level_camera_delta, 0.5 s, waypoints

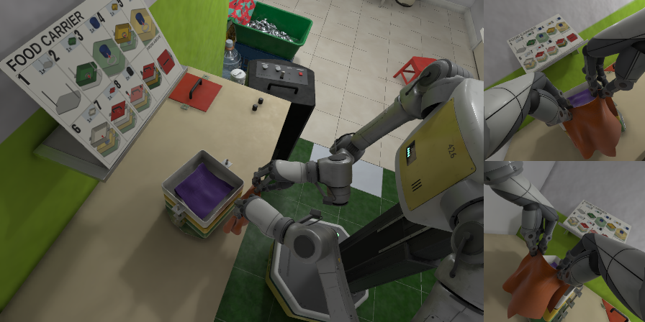R 157 750 398, -55 83 -4, -83 -55 8, 0, tips 18 44 134, 25 56 136, 6 60 134, -11 51 131. L 113 750 325, -28 90 33, 76 42 -49, 0, tips 17 -39 136, 26 -54 136, 7 -58 136, -11 -51 132. Base. Camera 1817, 11 83 54, 99 -14 0

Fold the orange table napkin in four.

R490489464497515510500t501515494i497486494m500500500r500501501 L477488467501514507499t503478493i496511495m499506497r500499500 B499501500
